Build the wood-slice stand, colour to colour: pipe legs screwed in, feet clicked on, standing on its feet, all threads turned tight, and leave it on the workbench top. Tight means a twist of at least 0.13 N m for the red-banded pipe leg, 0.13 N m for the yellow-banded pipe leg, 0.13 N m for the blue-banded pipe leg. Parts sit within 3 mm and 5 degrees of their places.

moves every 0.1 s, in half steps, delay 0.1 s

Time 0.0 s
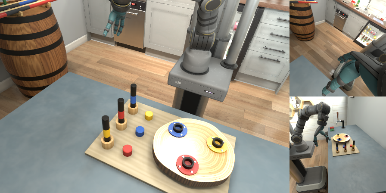C540 R471578431460590483530530590081t513490603i518589604m503590605e557542439

hold
R500496500
R500484500e500484500
R500466500e500466500
R498448500e500450500
R498434500e498444500
R498432500e496442500
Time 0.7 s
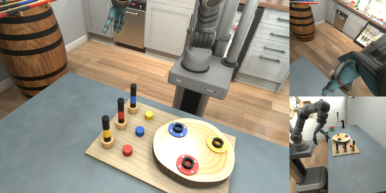C540 R471573431460590483530530590081t513490603i518589604m503590605e557538439

R500434500e498442500
R500440500e500442500
R500442500e500442500
R498442500e500442500
R498442500e500442500
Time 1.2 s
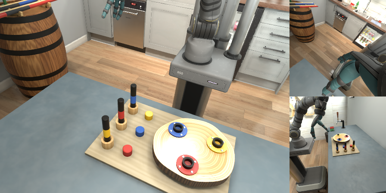C540 R471561431460590483530530590081t513490603i518589604m503590605e557526439

R498446500e500442500
R500458500e502444498
R500474500e504460500
hold
hold
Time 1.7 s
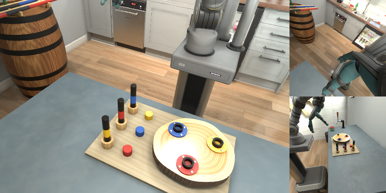C540 R471551431460590483530530590081t513490603i518589604m503590605e557515439

hold
hold
hold
Ri501500500m501500500
Ri502500500
Rm502500500
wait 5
R497504496500496498500
R491514489504484497500
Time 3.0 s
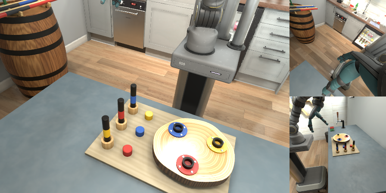C540 R471550431460590483530530590081t513490603i520589604m505590605e557514439

R483530476509466495500e494502499
R475548461513446492500e490502501
R471566442520424488500e487502504
R471582422524402485500e484502502
R476592400526382485500e483502504
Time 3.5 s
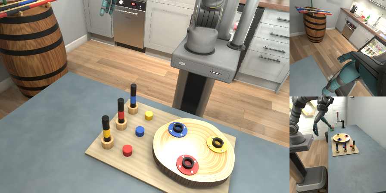C540 R468559424471594480502522598081t513490603i520589604m506590605e555515439

R489596380528366483500e485502504
R505596362530354486500e485502506
R523588348530348490500e487500508
R540576342527348495500e489498509
R556560342522356501500e491498511
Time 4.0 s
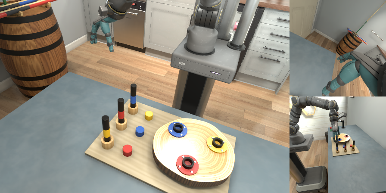C540 R468578400499599486422508563081t513490603i520589604m506590605e552516440

R567544351518368504500e493498511
R569530369513386508500e493496509
R563516395509406509500e495496509
R548508425505432507500
R530502455501460504500
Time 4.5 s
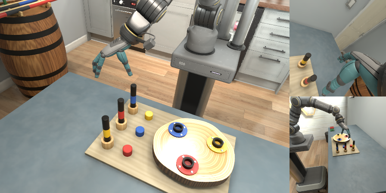C540 R481585374501600500401501486081t513490603i520589604m506590605e550516441

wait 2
R500500500
hold
R500500500500500500500
R500502500t500502501i500495501m500497500
R500516500t500508501i500489501m500492500
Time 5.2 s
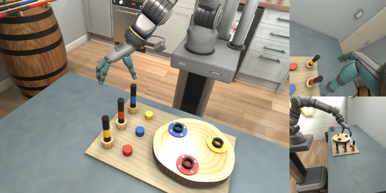C540 R483586370500600500404500474081t513490603i520589604m506590605e550515442

R500534500t500512501i500486501m500488500
R498556500t500512501i500488500m500488500
R498568502i500490500m500488500
R498570502t500505499i500496500m500493500
R500560500t500503498i500497500m500495500
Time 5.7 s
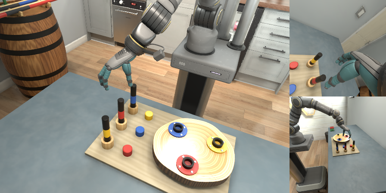C540 R483593370500600500404500474058t513503606i520572606m505575605e549517439

R500540500t500503499i501500500m500499500
Rt500509500i500492499m500492499
Rt500501500i500499500m500498500
Rt500507500i500497500m500496500
Rt500500499i500503500m500502500
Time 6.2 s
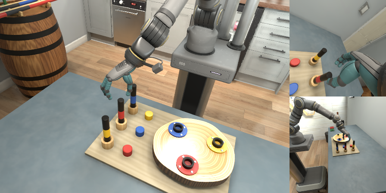C540 R483601370500600500404500474044t513510605i520566605m505567605e549519437

Rt500500499
Rt500498500
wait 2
R506516503t500505500i500496500m500495500
R509534505i500498500m500498500
R511552505t500502500i500498500
R508558503t500504500i500495500m500495500
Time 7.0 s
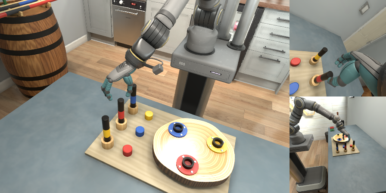C540 R484603370500600500404500474041t513513604i520566605m505566605e549519436

R502554502t500509500i500489500m500490500
R500544500t500511500i500488500m500488500
R500528500t500511500i500490500m500490500
R500514500t500503499i500498499m500498499
Rt500508498i499496499m500496499
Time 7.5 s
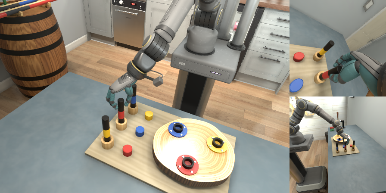C540 R485613370500600500404500474019t513523605i520555605m505555605e549523432

Rt501513496i499495498m500494498
hold
Ri499494499m499493498
Rt500507498i500496499m499495498
hold
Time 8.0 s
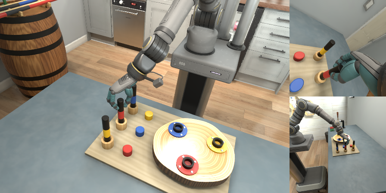C540 R485613370500600500404500474015t513526604i520553605m505554605e549523432

hold
R498478500i499497499m500496499
R500454500
R502424498
R511406493t500509498
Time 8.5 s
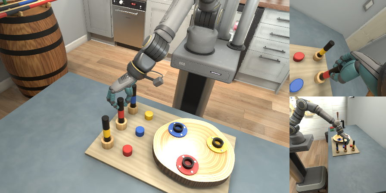C540 R485611370500600500404500474015t513525604i520552605m505553605e549522433

R531398474500496500500i500496499m500495498
R554402452500490500500t501511497i500495499m500494498
R579420429500476500500t501512496m500493497
R595440419500464500500t501513496i499494498
R602456412500456500500i498493498m500492497
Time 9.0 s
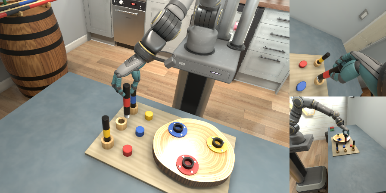C540 R492593364500600500405500469014t513526604i520552605m505553605e553517438

R604466410500452500500
R604476410500450500500
R604488410500448500500
R604500410500448500500e497520473
R604512410500448498500
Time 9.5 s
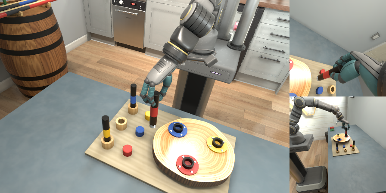C540 R513586347499600500420500441014t513526604i519552605m505553605e556517436

R602520412498450498500
R597526417498452498500
R579532433498462500500
R554536452500472500500
R529528473
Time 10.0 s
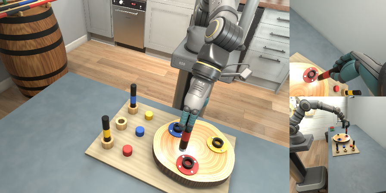C540 R533590330500600500444500417014t513526604i519552605m505553605e555524428

hold
hold
R500500502
hold
hold
hold
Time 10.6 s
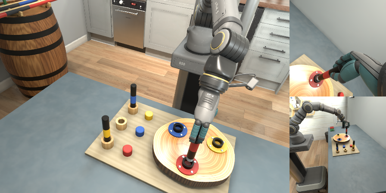C540 R537594326500600500449500414014t513526604i519552605m505553605e556526426

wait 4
R498498502
hold
hold
R496508498
R495518495
R495526495
R496526498
hold
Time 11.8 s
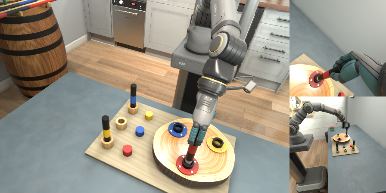C540 R536596326500600501449500414014t513526604i519552605m505553605e555528425

hold
Rt500514496
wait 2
R498502502500532500500
R496502501500566500500
R496502501500596500500
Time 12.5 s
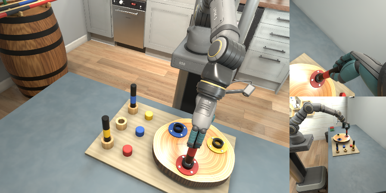C540 R536598326500600500447500415014t513525604i519551605m505552605e556528424

R496502501500606500500
R496500501500606502500
R496500501500602502500
R498500504500578502500
hold
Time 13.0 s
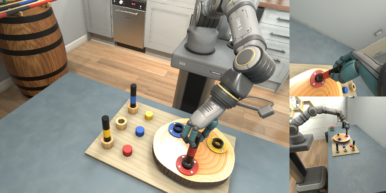C540 R536598326501600500406501466014t513525604i519550605m505552605e566540415

hold
R500500504500506500500
hold
R498500504500502500500
hold
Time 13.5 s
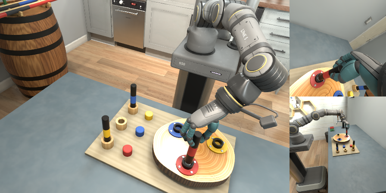C540 R536598326500600500401500485014t512525604i519551605m505552605e567549411

hold
R498502502t500510498i500496499m500496499
R498502502500496500500t500502500i500499500m500499500
R498502502500472500500t500499500i500501500m500501500
R500502504500446500500t500499500i499502500m500501500
R499502506500422500500t500498500i500502500m500502500
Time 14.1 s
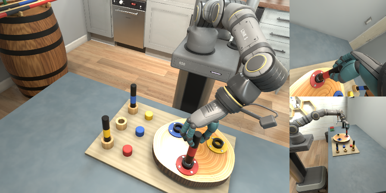C540 R536598326500600500401500483016t513523605i520551605m505553605e567548412

R499500506500402500500t500498500i500503500m500503500
R500498504500386500500t500494499i500508500m500507500e442418561
R501498504500376498500t500494500i500509500m500508500
R502498502500372498500t500496500
R502498500500372500500
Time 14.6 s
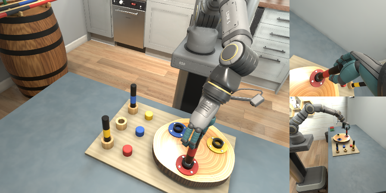C540 R536599327500600501432501426029t513518604i520559605m505559605e560529422

R500496498498372500500
R496496498498370500500
R494492499496372498500t500505500i500497500m500497500
R492492499497376496500t500507500i500492500m500491500
R492494499499384496500i500490500m500490500
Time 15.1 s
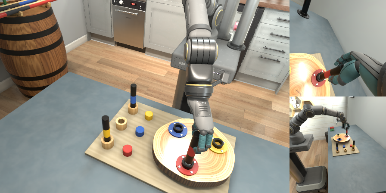C540 R537599327498600501514502401032t513517605i520562605m505562605e537535428

R494498501499414496500t500505500i500496500m500495500
R496502503500448498500t500505500i500496500m500496500
Rt500503499i500500499m500499499
Rt500507497i500497499m500497498
Rt501512496i499494498m500494497
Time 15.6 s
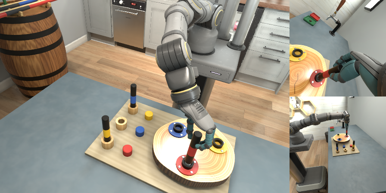C540 R536598326500600500564500423017t513524605i520554605m505553605e535552421

R500500502500502500500t501512496
R500498500500528500500t501512497i499493499m500493498
R500498500500562500500
R500500502500594500500
R502502502500614500500
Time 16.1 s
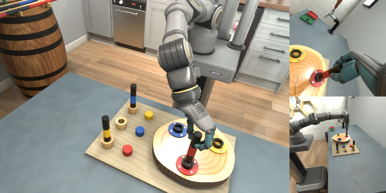C540 R536599326500600500555501417015t513525604i520553605m505552605e534549423

R500502504500622500500
R500502504498626500500
R498502504498628500500e621440481
R498500502498630500500
R498500502498630500500
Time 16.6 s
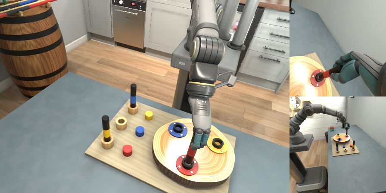C540 R536599326500600501478501403014t511526604i520552605m505553605e547529427

R498500500500632502500
R498500500500626504500
R498500500501618504500
R498500500500604504500
R500500502500576502500t503513496i499495498
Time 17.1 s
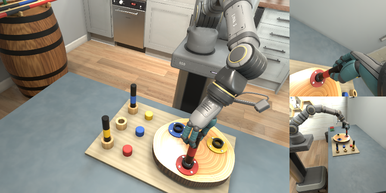C540 R536599326501600500411501454015t513525604i520552605m505552605e565535417

hold
hold
hold
hold
hold
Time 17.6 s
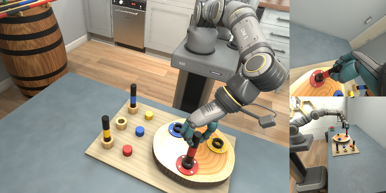C540 R536599326500600499401500486015t514525604i520552605m505551605e567547412

Rt501507498i499497499m500497499
R498500500502496500500t500501500i500499500m500499500
R498500500502470500500t500499500i500501500m500501500
R500500500500438500500t500498500i500502500m500502500
R500500500500408500500t500498500i500503500m500503500
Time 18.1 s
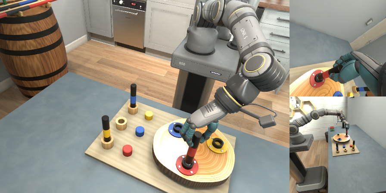C540 R536599326500600500402500479017t513523605i520553605m505552605e567547412

R500498502500388498500t500498500i500503500m500503500
R500498502500378498500t500494500i500507500m500508500e434424562
R500498502500374498500
R502500502498372500500t499496500i500505500m500506500
R500498500498370500500
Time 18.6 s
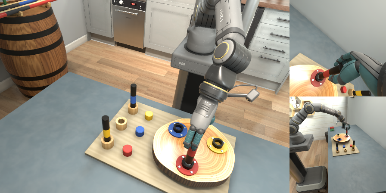C540 R536599326500600501445501417031t513517604i520561605m505561605e559529423

R500496500498370500500
R496492498498370498500
R494492499496374498500t500506500i500495500m500494500
R492492499497378496500i500490500m500490500
R492496501499394496500i500495500m500495500
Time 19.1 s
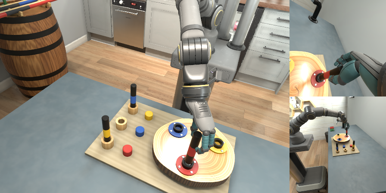C540 R537599326498600501529501404028t513519605i520560605m505560605e536537427

R494500501499428496500t500505500i500495500m500495500
R498502504500462498500t500501500i500499500m500499500
Rt500505498i499497499m500497499
R500500502500496500500t501510497i499496499m500496498
Rt501515496i499492498m500493497
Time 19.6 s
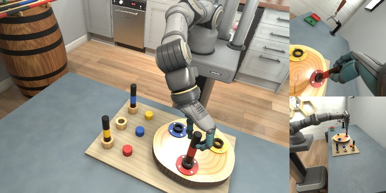C540 R536599326500600500564500423017t513524604i520553605m505553605e536552420

R500498500500510500500
R500498500500542500500
R500498500500574500500
R500500502500604500500
R500502502500618500500i499495498e544390534
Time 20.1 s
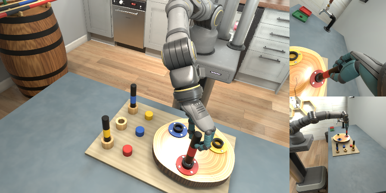C540 R536599326500600500545500411015t512524604i520551605m506552604e534547424

R500502502500626500500
R500502502498628500500
R498500502498628500500
R498500502498630500500
R498498500498630502500
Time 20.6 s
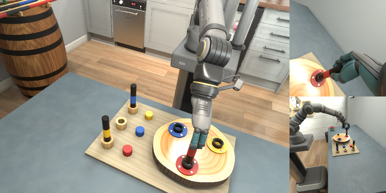C540 R536599326501600501462501407014t511526604i520552605m506553605e549529426

R498498500500630502500t504512496i499493498m499492497
R498498500500622504500
R498498500500614504500
R500498500500594502500t502513496m500494498
R502500502500562502500
